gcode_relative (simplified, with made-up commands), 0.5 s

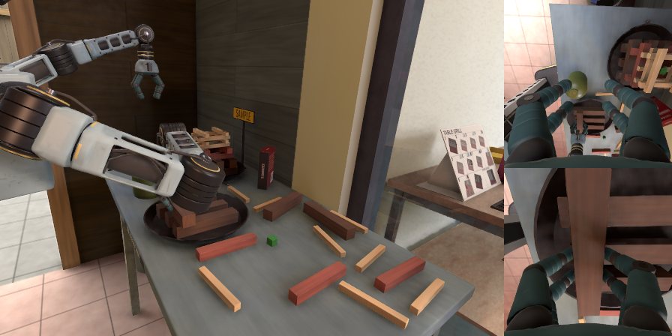R 418 -102 924, 0 0 -100, 96 -28 0, 33, tips 19 -24 130, 19 25 131, -19 25 131, -19 -24 131. L 572 281 1219, 0 0 -100, 97 -26 0, 45, tips 19 31 131, 19 -30 131, -19 -30 131, -19 30 131. Base. Camera -44 -778 1321, 73 60 -32, 64 -76 5

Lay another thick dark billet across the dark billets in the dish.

T1 G91 G1 X0.7 Y0.3 Z-1.9 A0.0 B0.0 C0.0 S46.1
T1 M100 (thumb) 0.0 -30.7 9.4
T1 M100 (index) 0.0 44.3 18.2
T1 M100 (middle) 0.0 43.7 18.0
T1 M100 (ring) 0.0 -42.9 17.0
T2 G91 G1 X0.0 Y0.0 Z0.0 A0.0 B0.0 C0.0 S44.5
